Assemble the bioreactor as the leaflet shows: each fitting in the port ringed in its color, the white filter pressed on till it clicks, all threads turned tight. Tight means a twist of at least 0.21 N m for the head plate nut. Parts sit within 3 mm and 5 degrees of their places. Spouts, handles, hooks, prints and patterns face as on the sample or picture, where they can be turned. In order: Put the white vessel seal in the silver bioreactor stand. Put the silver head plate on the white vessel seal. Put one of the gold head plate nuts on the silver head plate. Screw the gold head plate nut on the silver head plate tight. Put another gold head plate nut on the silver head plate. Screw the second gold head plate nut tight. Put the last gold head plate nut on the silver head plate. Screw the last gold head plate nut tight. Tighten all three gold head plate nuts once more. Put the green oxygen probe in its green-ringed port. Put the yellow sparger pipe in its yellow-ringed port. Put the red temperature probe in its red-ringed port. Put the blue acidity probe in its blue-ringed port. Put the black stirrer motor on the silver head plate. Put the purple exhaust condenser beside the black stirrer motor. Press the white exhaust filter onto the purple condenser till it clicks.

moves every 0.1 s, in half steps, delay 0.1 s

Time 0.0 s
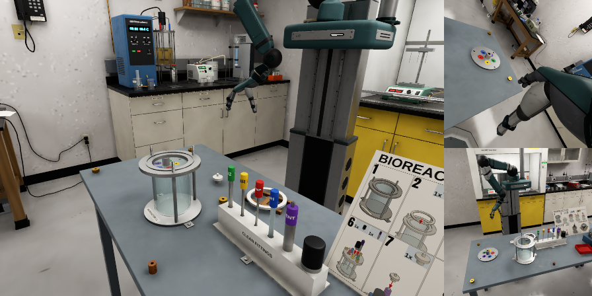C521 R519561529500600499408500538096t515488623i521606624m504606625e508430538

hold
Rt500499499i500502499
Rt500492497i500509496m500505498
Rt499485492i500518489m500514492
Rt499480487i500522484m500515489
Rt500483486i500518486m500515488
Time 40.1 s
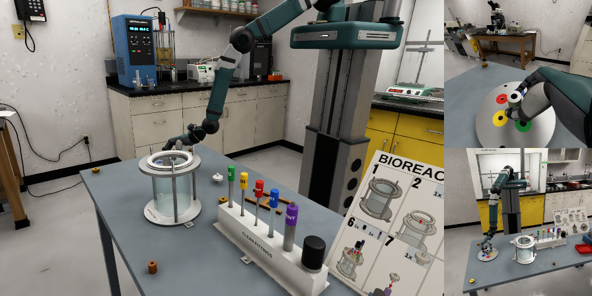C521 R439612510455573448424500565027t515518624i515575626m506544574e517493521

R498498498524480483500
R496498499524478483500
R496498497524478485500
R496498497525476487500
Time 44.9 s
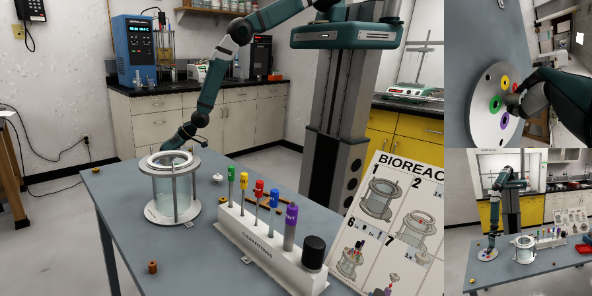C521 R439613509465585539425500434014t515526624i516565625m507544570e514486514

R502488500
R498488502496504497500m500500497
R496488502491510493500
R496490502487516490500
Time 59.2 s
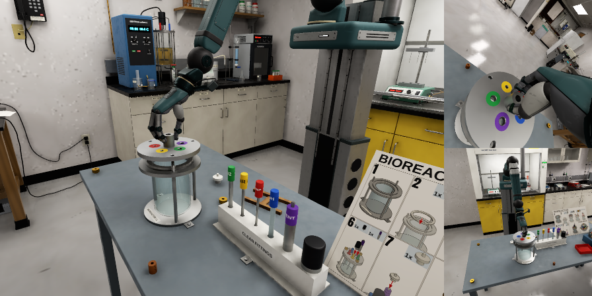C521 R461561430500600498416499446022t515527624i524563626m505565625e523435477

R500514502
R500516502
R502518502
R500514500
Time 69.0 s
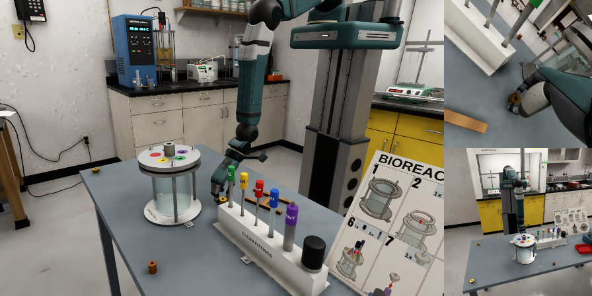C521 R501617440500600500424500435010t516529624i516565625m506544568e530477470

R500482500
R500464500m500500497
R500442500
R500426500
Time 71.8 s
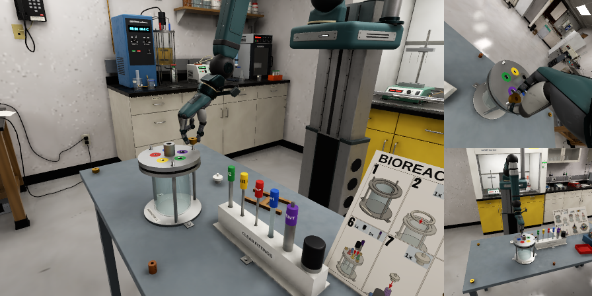C521 R477567442500600500417500444011t514529624i515565625m507545563e524430478

R500516500
R500510500
hold
hold
R500502500t501510498i501491498
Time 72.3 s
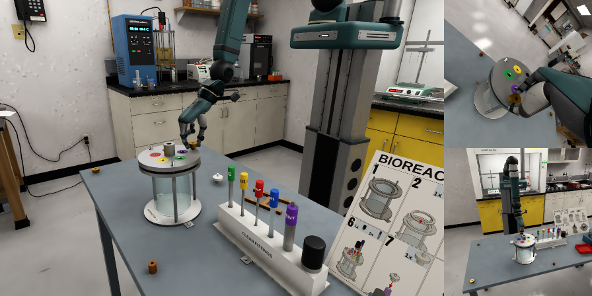C521 R477569441500600500417500444012t514528624i515566625m507545563e523434477

Rt500503499i500497499
Rt500499500i500501500
Rt500497500i500503500
Rt500495500i500505500
Rt500494500i500506500m500499505
Rt501496500i500503500m500498507
Rm500498507
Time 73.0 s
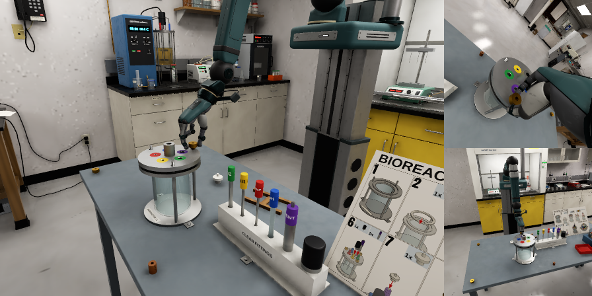C521 R477570441500600500417500444019t514524624i515570625m507544564e523434477

Rm500500506
Rm500501504
Rm500500502
Rm500501502
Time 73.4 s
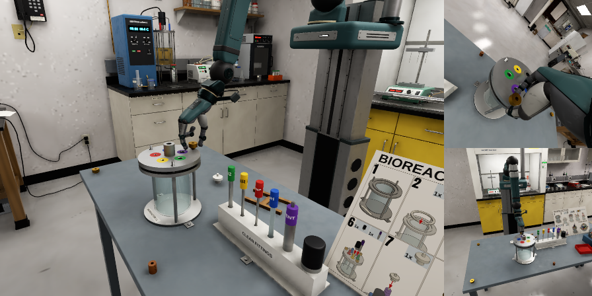C521 R477570441500600500417500444020t515522624i515572625m507543572e523434477

hold
R502500498
R508498487500496500500
R516496480500494500500
R525496491
R529498508
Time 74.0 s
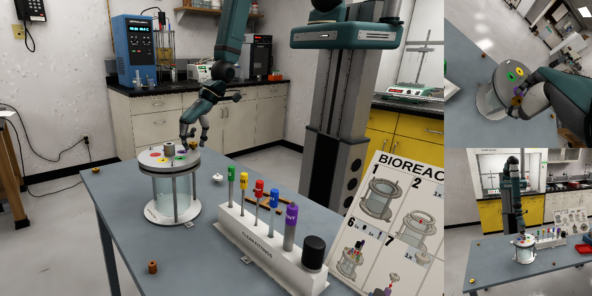C521 R479569439500600500418500443021t515522624i515572625m507544574e524434476

R515500520
R495500523500504500500
R485502526500506500500i500499500
R482502533500508500500
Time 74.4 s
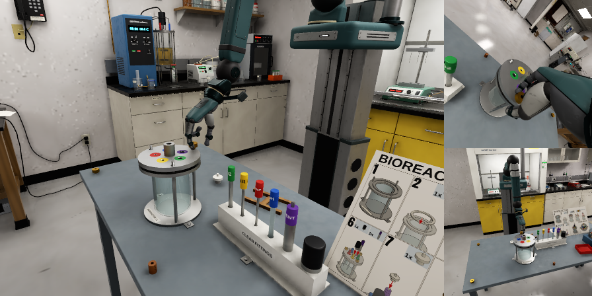C521 R482569441500600500418500443022t515522624i516574625m507544574e525432476

R482502537500508500500i499494500
R480502531500506500500i499491499
R464502501i500490499
R448500470i500497499
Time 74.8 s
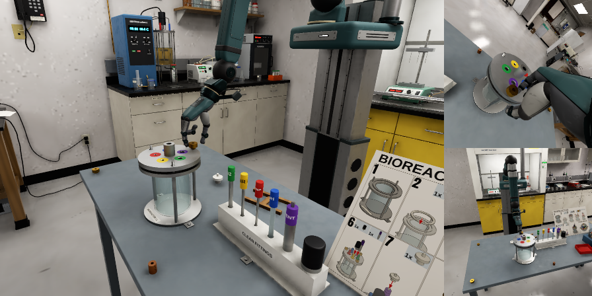C521 R478569447499600500415499447022t515522624i515573626m507544574e522432479

R465500466500498498500i500501500
R496500472500496500500
R515498474500494500500
R519500471500494500500t505503500
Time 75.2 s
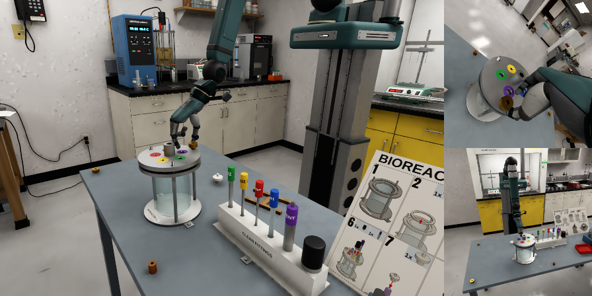C521 R471569441500600500416500446023t511519624i515571625m507544574e522435478

R518500469500494500500t509506500
R519500473498494500500t511510500
R534500500t509513499
R550500530t504509499
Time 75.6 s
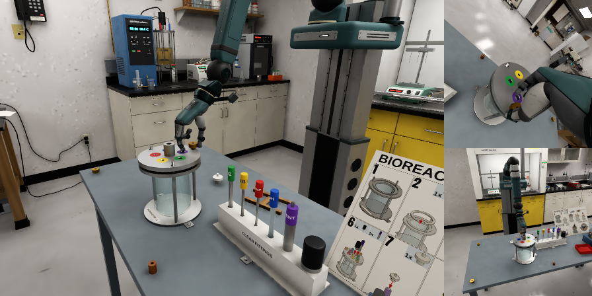C521 R476569436500600500419500442025t516517625i515571625m507544574e524435475

R533498538500502500500t498501500
R502498530500504500500t496498500
R485502526500506500500t497497500
R482502531500508500500t498498500
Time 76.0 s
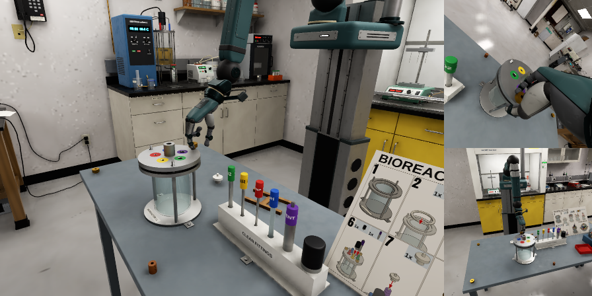C521 R482569441499600500418499443020t517524624i516575626m507544574e524432476

R483502538500508498500i499494499
R480502533502508498500i499491499
R464502499i500491499
R448500468500500500500i500497500
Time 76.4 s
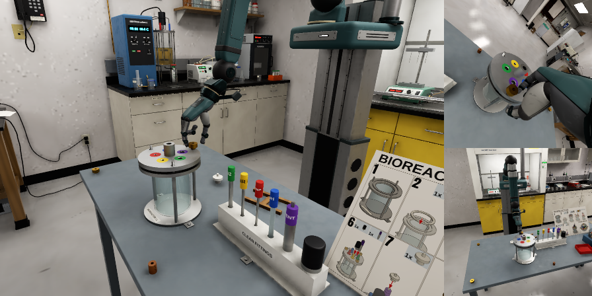C521 R478569448500600500415500447021t515522624i515573625m507544574e522433480

R467500464500498500500i500501500
R499500474500496500500
R515498476500494502500t502501500
R519500471500494502500t506502500
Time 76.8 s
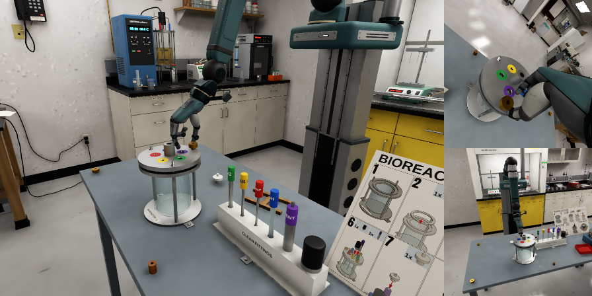C521 R472569441500600500416501446023t510520624i515571625m507544574e522435478

R518500469500494500500t509505500
R519500473500496500500t511509500
R534500500498496500500t508512500
R550500530t504509500
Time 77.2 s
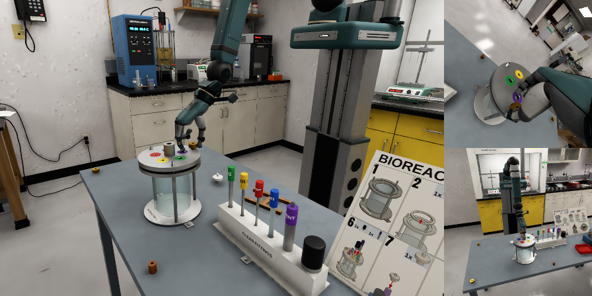C521 R476569436500600500419500442025t516517624i515571625m507544574e524435475

R533498538500502500500t499501500
R502498530500506500500t497498500
R485502526500506500500
R482502531500508500500t498498500
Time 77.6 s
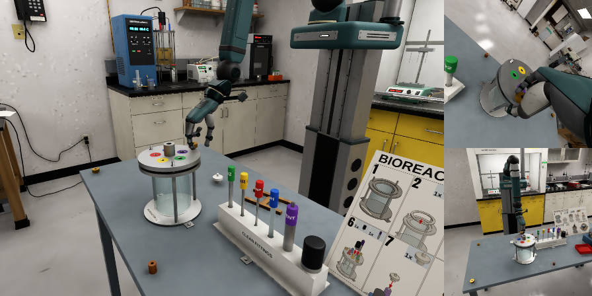C521 R482569441500600500418500443021t517524624i516575625m507544574e524432476

R483502538500508498500i499494500
R480502533502508498500i500491500
R464502499i501490499
R448500468500500500500i500497500
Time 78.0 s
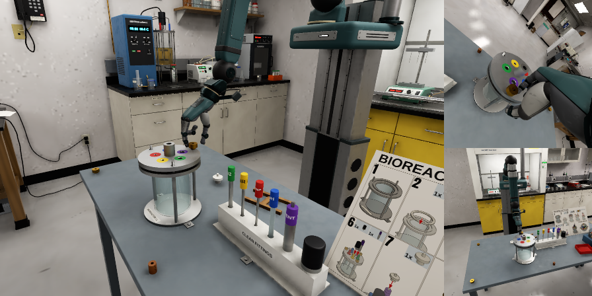C521 R478569448500600500415500447021t516522624i515573626m507544574e522433480

R467500464500496502500i500501500
R499500474
R515498476500494500500i500502500
R519500471500494500500t505503500
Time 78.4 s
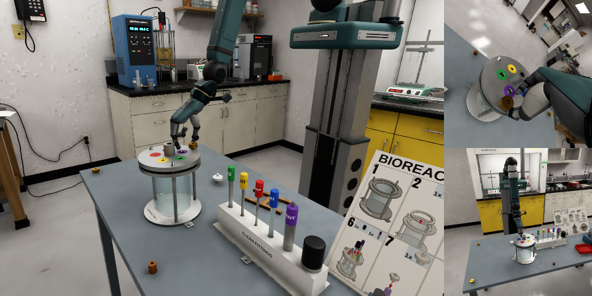C521 R472570441500600500416500445023t510519624i515571625m507544574e522436478

R516500468498494500500t508505500
R519500473498496500500t510510500
R534500502t508513499
R550500530500498500500
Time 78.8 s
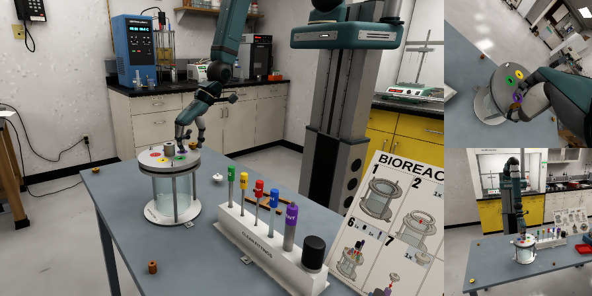C521 R476570436500600500418500442026t515517625i515572625m507544574e524436475

R533498536500502500500t499501500
R502498530500504500500t497497500
R485502526500506500500
R482502531500508500500t498498500i499496499
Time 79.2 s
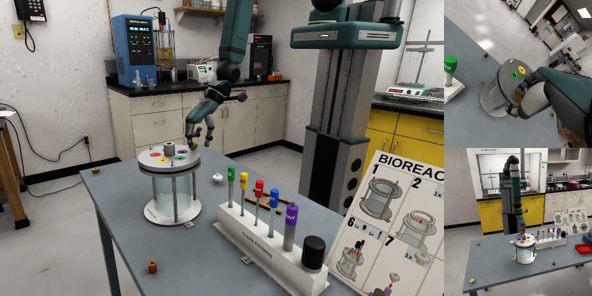C521 R481569442499600500418499443022t516523624i516576626m507544574e524433477

R482502537500508498500i499493499
R480502531502506498500i499491499
R464500501i500490499
R448500470i500497500
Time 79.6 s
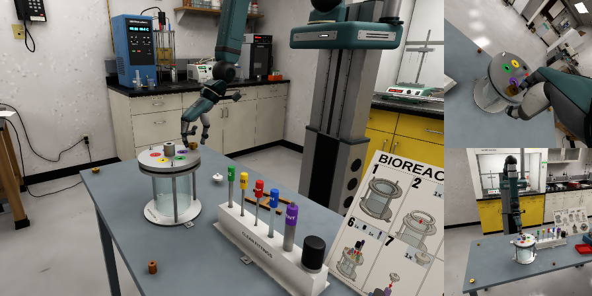C521 R478570447500600500415500447021t515522624i515573625m507544574e522433479

R467500464500498500500i500501500
R498500472500496500500
R515498476498494502500i500502500
R519500473498494502500t505503500
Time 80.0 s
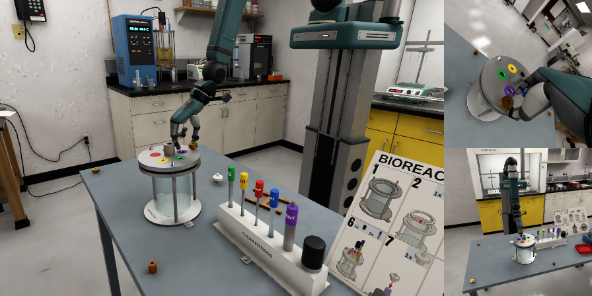C521 R471570441500600501416501446023t510520624i515571625m507544574e522436478

R518500469500494500500t509505500
R519500473500496500500t511509500
R534500500t509512499
R550500530
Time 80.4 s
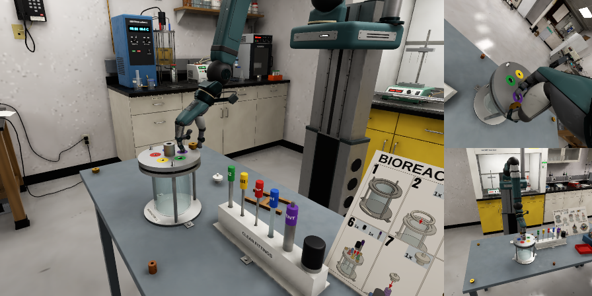C521 R477570436500600500419500442023t517520624i515572625m507544574e525435475

R533498536t498501500
R502498530500504500500t496498500
R485502526500506500500
R480502531500508500500
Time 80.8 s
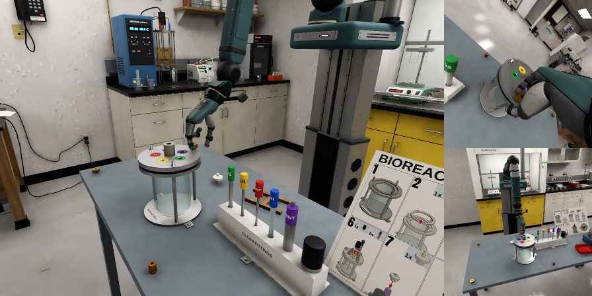C521 R482570442499600500418499443021t517524624i516575626m507544574e524433476

R480502537500508498500i499493499
R480502533502508498500i500491499
R464500499i500491499
R446500471500500500500t500499501i500498500
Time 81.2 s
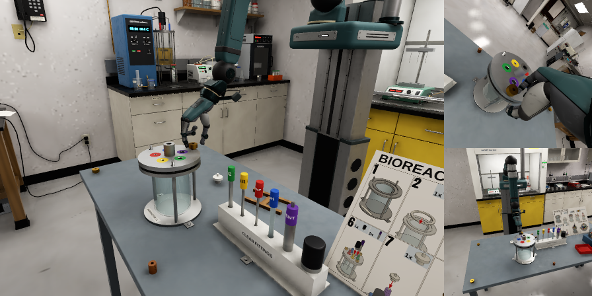C521 R478570448500600500415500447021t515522624i515572625m507544574e522433480

R461500475i500501501
hold
Ri500501500
hold
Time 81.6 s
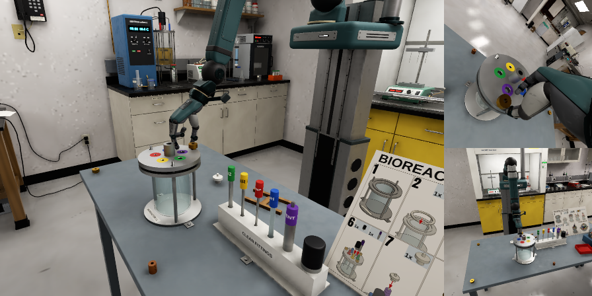C521 R470570443500600500415500447021t515521625i515571626m507544574e521436479

R500500498
R505502489500498500500
R514500480500496500500
R519500475500494500500
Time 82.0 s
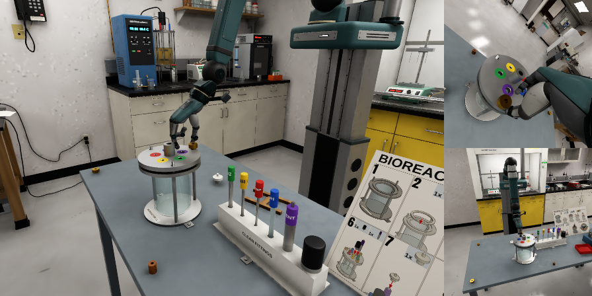C521 R471570442500600500416500446021t512521625i515571625m507544574e522436478

R519500471500494500500
R518500469500494500500t509504500
R519500473498494500500t511509499
R534500500t509512499
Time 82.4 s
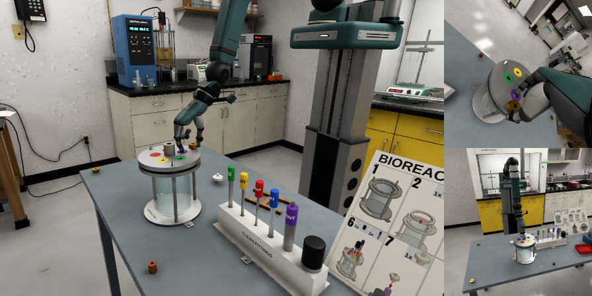C521 R475570438500600501418501443029t511513625i515571625m507544574e524436476

R550500530t503508499
R531498536500502500500t498501500
R500500530500504500500t497498500
R485502526500506500500t497497500
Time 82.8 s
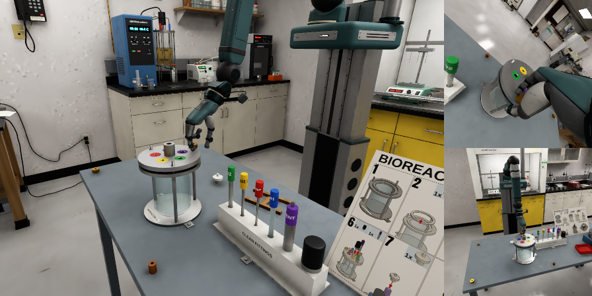C521 R482570441500600500418500442018t518525624i516572625m507544574e525433475

R482502531500508500500
R480502537500508498500i499493499
R480502533502508498500i499491499
R464500501i500490499
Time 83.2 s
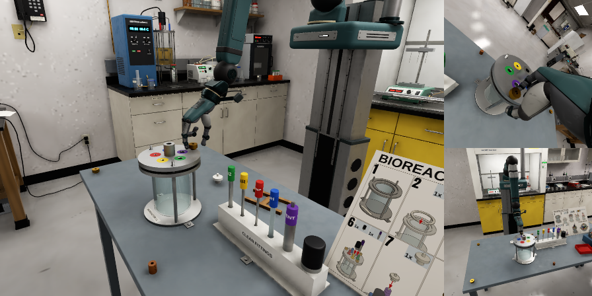C521 R479570446499600500416499446024t515522624i515578626m507544574e522433479

R448500470500500500500i500497500
R467500464500496500500i500501500
R498500472500494500500
R513498476498494502500i500502500
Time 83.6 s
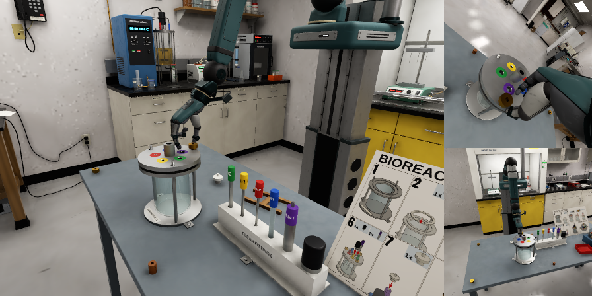C521 R471570443500600501415501447021t514521624i515570625m507544574e522436479

R519500471498494500500
R518500467500494500500t508506500
R517500474500494500500t510510500
R534498502t508512500
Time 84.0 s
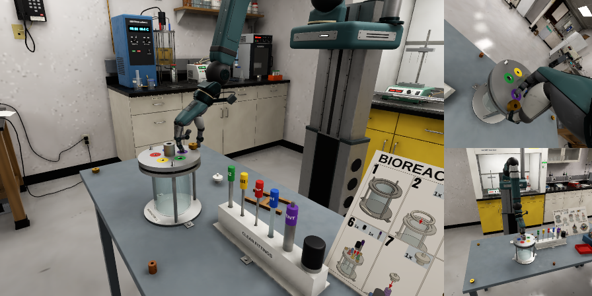C521 R475570438500600501418500443029t511513624i515572625m507544574e524436476

R550498530t504510499
R533500536498502500500t499501500
R502500530500506500500t497498500
R485502526500506500500t497496500
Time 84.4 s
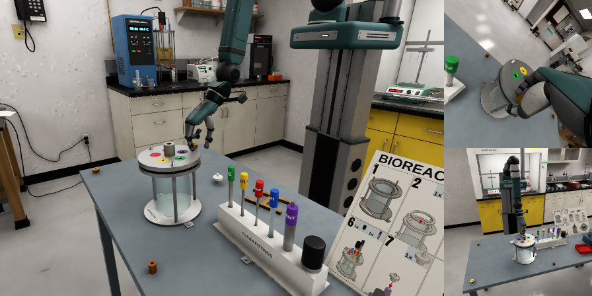C521 R482570441499600500419500442017t519526624i515572625m507544574e525433475

R482502531500508500500
R483500538500508498500i499493499
R480500533502508498500i499491499
R464502499i500490499
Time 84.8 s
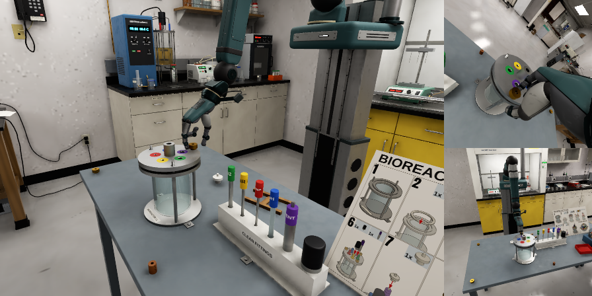C521 R478570447500600500415500447023t516522624i515575625m507544574e522433479

R446500469500500500500i500497500
R465500464500496500500i500501500
R499500474500494500500
R515498476498494502500
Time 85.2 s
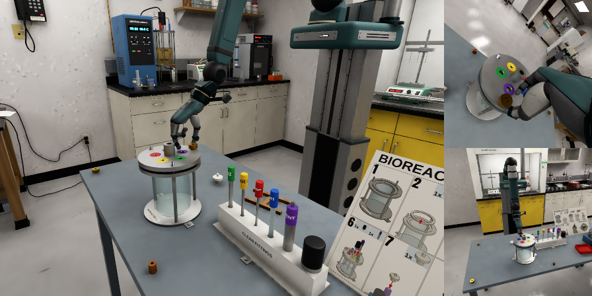C521 R471571442500600501416501446022t512520624i515570625m507544574e522436478

R519500471498494500500
R518500469500494500500t508505501
R519500473500494500500t510510501
R536500499t508513500
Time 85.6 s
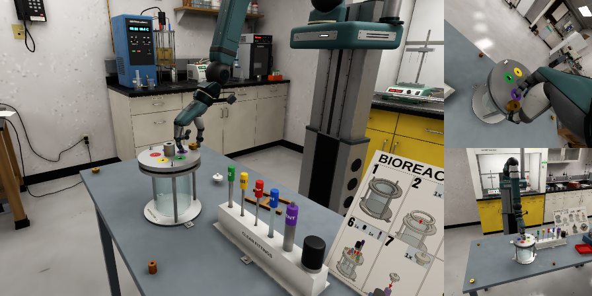C521 R475571438500600501418500443029t511513624i515571625m507544574e523436476

R550500530
R531498538498502500500t499501499
R502500530500506500500t497497500
R485502526500506500500i500499500
